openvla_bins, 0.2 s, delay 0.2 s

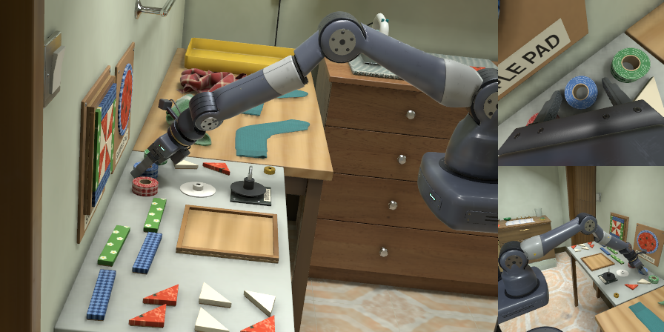R -244 2 1860, -67 56 49, 39 -30 87, 80. Base. Camera 736, 11 -92 -37

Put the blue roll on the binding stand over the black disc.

128 128 128 128 128 128 92 128 128 128
